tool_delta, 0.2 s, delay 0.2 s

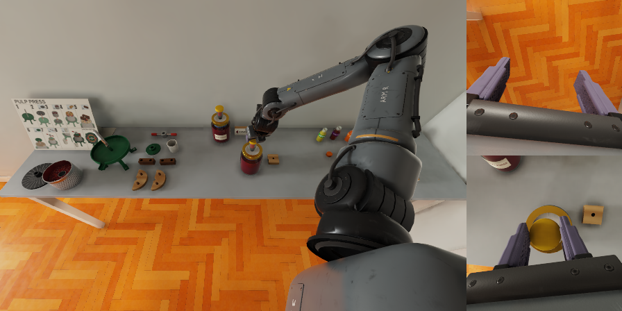R 94 621 557, -10 89 44, 97 0 23, 44. L -503 721 -239, -7 99 13, 30 -10 95, 94. Base. Head -68 54. Camera 871, 0 81 59, 100 0 0

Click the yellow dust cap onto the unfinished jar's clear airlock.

R490500511500498500490 L500500500 B500500500
